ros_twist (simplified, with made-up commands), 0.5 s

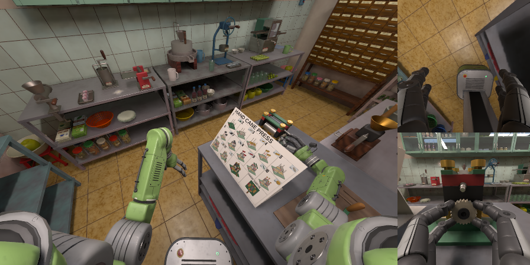R 624 -487 75, 88 48 0, 48 -88 1, 32, tips 20 -23 146, 18 25 146, -18 22 146, -18 -23 146. L 435 148 33, 0 0 -100, 0 -100 0, 126, tips 18 74 147, 18 -74 147, -18 -74 147, -18 74 147. Base. Camera 113 -1 656, 69 1 -72, 1 -100 0

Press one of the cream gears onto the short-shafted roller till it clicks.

right_twist: {linear: {x: 0.000, y: 0.000, z: 0.000}, angular: {x: 0.00, y: 0.00, z: 0.00}}
right_gripper: {position: 0.051}
right_thumb: {thumb_x: -0.002, thumb_y: -0.022, thumb_z: 0.002}
right_index: {index_x: 0.000, index_y: 0.022, index_z: 0.001}
right_middle: {middle_x: 0.000, middle_y: 0.026, middle_z: 0.003}
right_ring: {ring_x: 0.000, ring_y: -0.024, ring_z: 0.003}
left_twist: {linear: {x: 0.000, y: 0.000, z: 0.000}, angular: {x: 0.00, y: 0.00, z: 0.00}}
left_gripper: {position: 0.126}
left_thumb: {thumb_x: 0.000, thumb_y: 0.000, thumb_z: 0.000}
left_index: {index_x: 0.000, index_y: 0.000, index_z: 0.000}
left_middle: {middle_x: 0.000, middle_y: 0.000, middle_z: 0.000}
left_ring: {ring_x: 0.000, ring_y: 0.000, ring_z: 0.000}
cmd_vel: {linear: {x: 0.000, y: 0.000}, angular: {z: 0.000}}
